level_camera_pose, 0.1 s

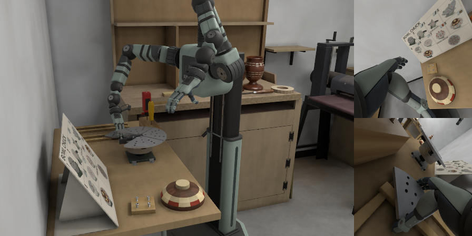R -298 643 1643, 3 100 -9, 32 -9 -94, 81, tips 13 -21 98, 18 99 98, 3 99 99, -11 98 97. L 23 336 1108, 1 100 0, 72 0 69, 81, tips 13 31 88, 18 -110 90, 4 -111 90, -11 -111 88. Base. Camera 654, 0 32 95, 100 -1 0
R426661661503600491532491406081t500500500i500500500m500500500r500500500 L506584527501600500572500569081t500500500i500500500m500500500r500500500 B500500500

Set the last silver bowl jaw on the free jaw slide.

R425661661503600492532491406081t499504502i499486505m500493502r500496502 Lm500501500
